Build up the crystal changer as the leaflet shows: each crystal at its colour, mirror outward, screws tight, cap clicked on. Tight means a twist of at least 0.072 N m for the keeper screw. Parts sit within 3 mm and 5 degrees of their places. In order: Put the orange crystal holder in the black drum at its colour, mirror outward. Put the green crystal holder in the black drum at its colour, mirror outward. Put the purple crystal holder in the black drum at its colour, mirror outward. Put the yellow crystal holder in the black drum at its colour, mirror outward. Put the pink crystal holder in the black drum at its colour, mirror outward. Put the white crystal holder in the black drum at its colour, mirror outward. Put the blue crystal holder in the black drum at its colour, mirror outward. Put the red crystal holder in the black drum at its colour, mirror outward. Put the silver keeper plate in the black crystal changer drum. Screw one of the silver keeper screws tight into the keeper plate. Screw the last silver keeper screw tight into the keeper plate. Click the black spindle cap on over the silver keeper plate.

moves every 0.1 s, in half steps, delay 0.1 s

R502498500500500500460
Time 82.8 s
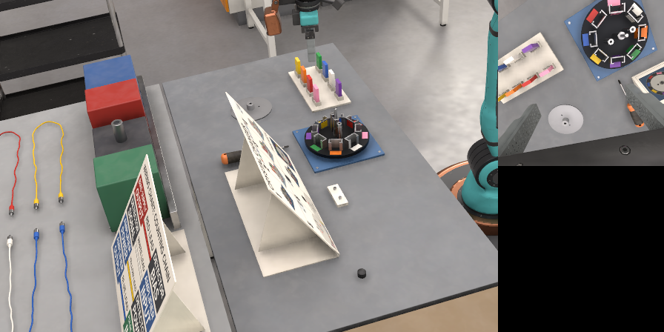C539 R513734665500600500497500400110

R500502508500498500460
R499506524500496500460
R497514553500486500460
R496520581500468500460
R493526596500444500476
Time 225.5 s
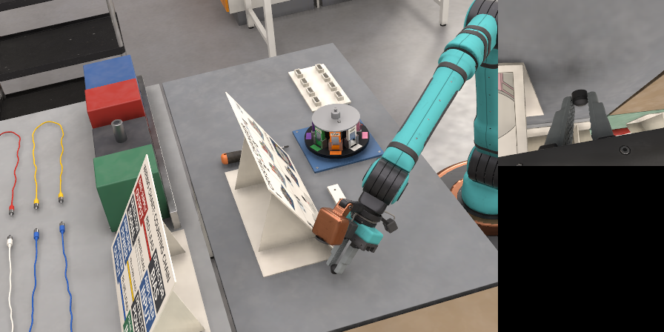C539 R512787509445575464556500417019

R506364540500504500500
R508374561500506500500
R510392582500506500500
R511424604500506500500
R513450625500508500500
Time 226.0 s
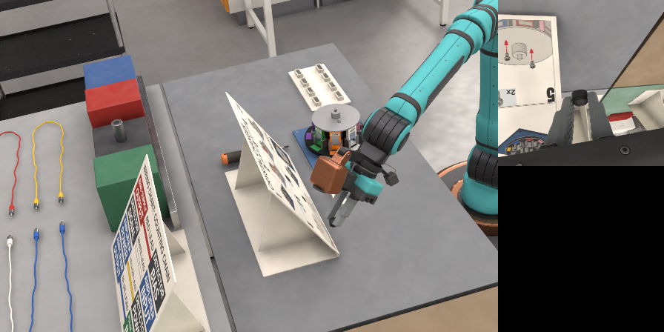C539 R513760521444575465553500415019

R514474640500508500500
R517488646500508500500
R517496648500508500500
R519498649500510500500
R516498650502510500500
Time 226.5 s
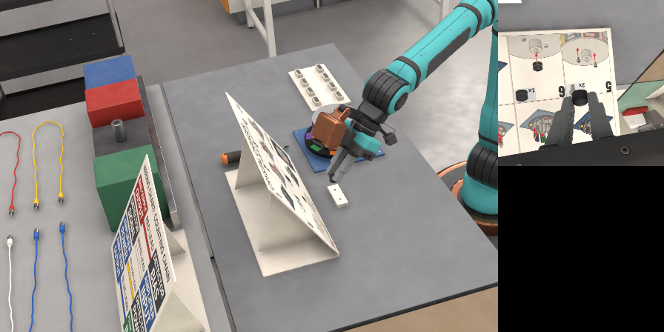C539 R516756553442575468548499412019

R516498650502510500500
R516498650502508500500
R516498650502508500500
R518498651500508500500
R516498650500510500500
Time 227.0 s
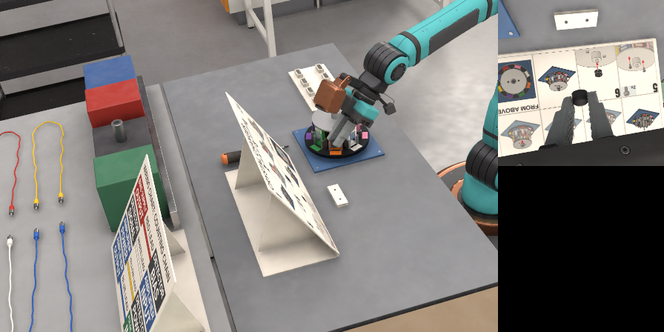C539 R520756587440575472542500409019

R516498650502510500500
R516498650502508500500
R517498646502506500500
R516502642
R514510623
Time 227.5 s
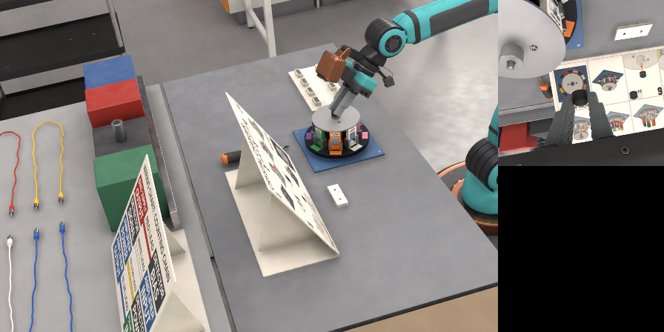C539 R524756621439575475537499407019

R511520598
R506528562
R504528531
R502520511
hold
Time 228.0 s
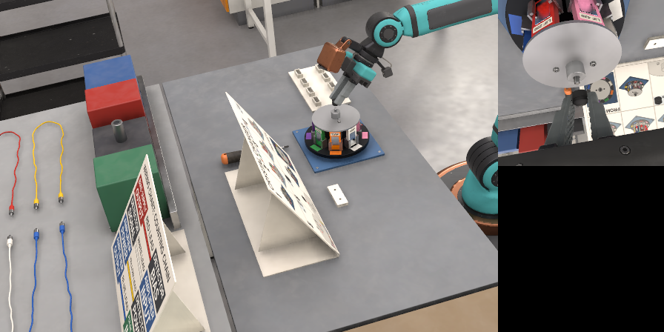C539 R526761637438575476536500407019

hold
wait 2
R500500500
R500504500
R500508498
R502510498
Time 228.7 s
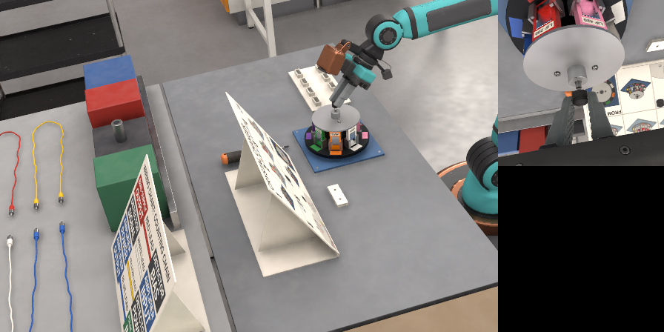C539 R525763638439575476536500407019

R502510500
R502510500
R502510500
R502510500
R502508500500500498500
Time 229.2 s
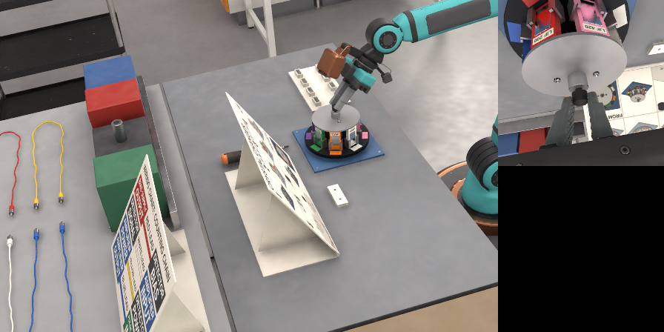C539 R525766637438575476536500407019

R502508500
R502512500
R502514500
hold
hold
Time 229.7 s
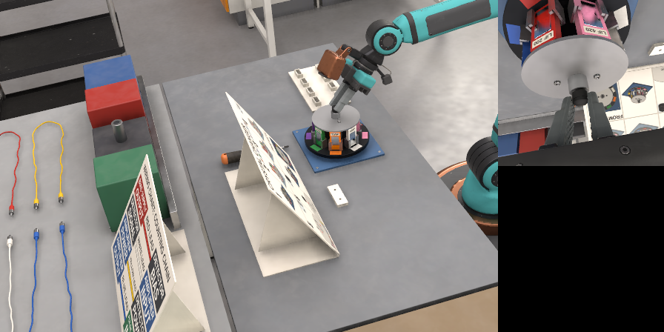C539 R525767637438575476536500407019

R502504500
R502496500
hold
hold
hold
R502494500500500500517
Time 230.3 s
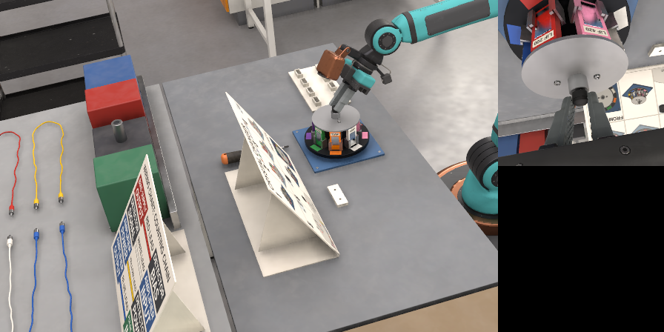C539 R525767637439576476536500407019

hold
hold
hold
R502492500
R502478500
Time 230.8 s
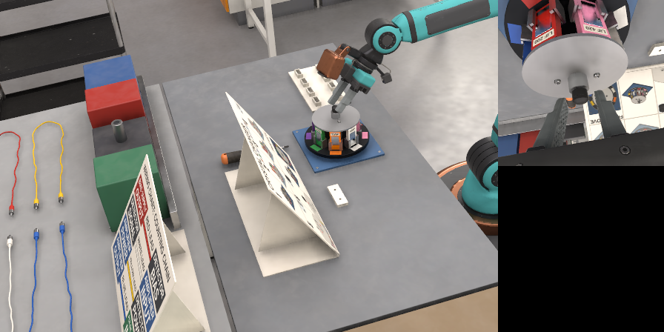C539 R525766637439576476536500407036

R506462501
R510448502
R519440506
R529436510
R543432517500500498500
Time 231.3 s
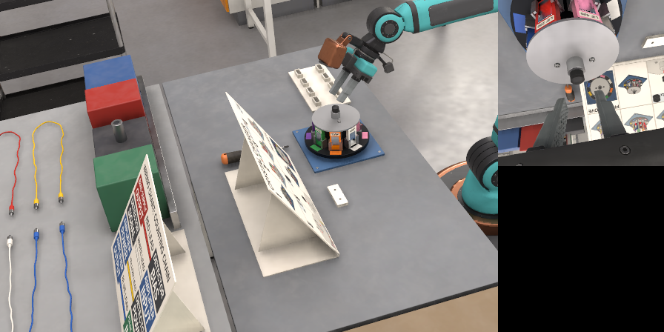C539 R527757638439576476536500407036

R557430522503500496500
R562434525
R559442522
R549454518500502498500
R536468513
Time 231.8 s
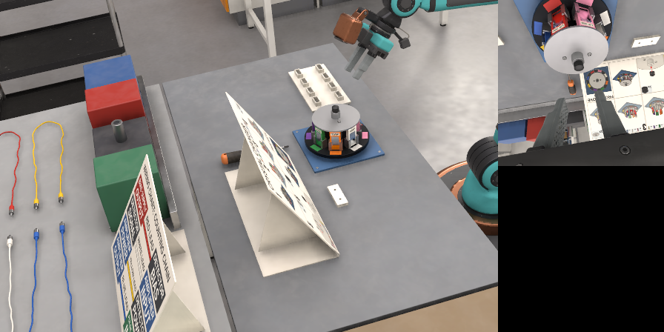C539 R539742643440577477536500407036

R523482509
hold
R504496501
hold
hold
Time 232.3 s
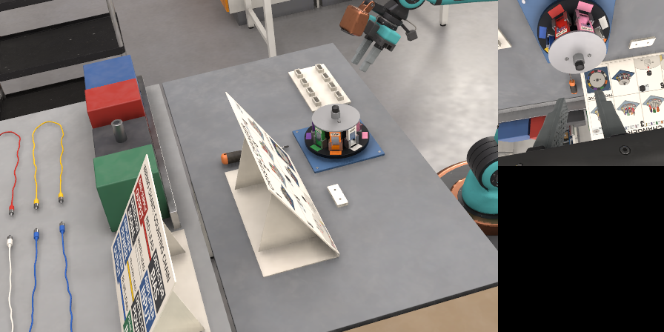C539 R543739644441577478535500406036

hold
hold
hold
hold
hold
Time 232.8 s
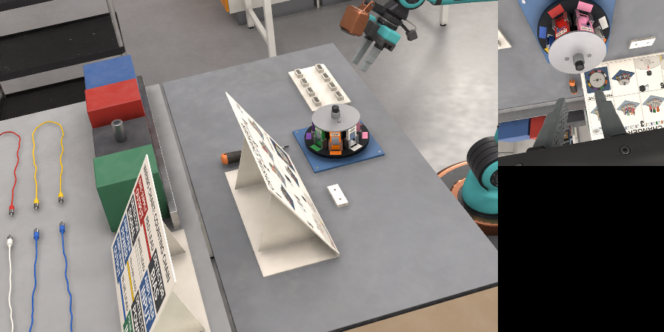C539 R543739644441577478535500406036

done
